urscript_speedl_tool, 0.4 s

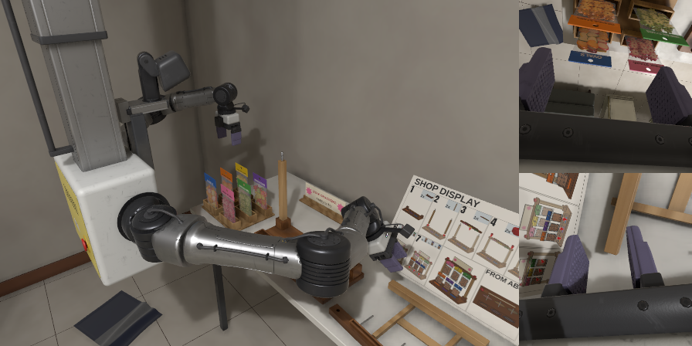R 348 671 798, 60 78 -19, -49 17 -85, 40. L -140 497 1344, 0 100 0, 59 0 -80, 94. Camera 801, -2 44 90, 100 4 0

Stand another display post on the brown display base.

speedl(in_tool([0.110, 0.045, 0.162, -0.50, -0.27, 0.36]), a=5) # right
rq_move(145) # right
speedl(in_tool([0.000, 0.000, 0.000, 0.00, 0.00, 0.00]), a=5) # left
rq_move(0) # left
